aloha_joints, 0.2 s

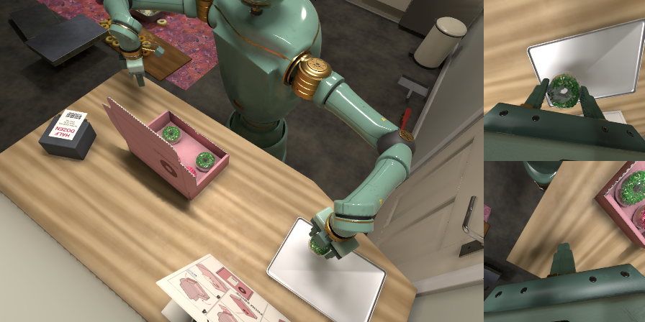R joints 101 50 -75 120 141 -128 144, 452 -205 115, -1 0 -100, 46 89 0, 0. L joints 109 91 -84 90 134 -125 31, 414 588 114, 0 0 -100, 22 98 0, 58. Torso joints 208. Base. Camera 766 557 873, -41 -33 -85, -73 68 8
[1.905, 1.591, -1.471, 1.579, 2.334, -2.185, 0.536, 0.53, 1.764, 0.867, -1.303, 2.097, 2.457, -2.234, 2.509, 0.00, 0.208, 0.000, 0.000, 0.000]

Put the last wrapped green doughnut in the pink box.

[1.879, 1.507, -1.446, 1.710, 2.369, -2.173, 0.879, 0.51, 1.764, 0.868, -1.302, 2.097, 2.456, -2.233, 2.509, 0.00, 0.208, 0.000, 0.000, 0.000]
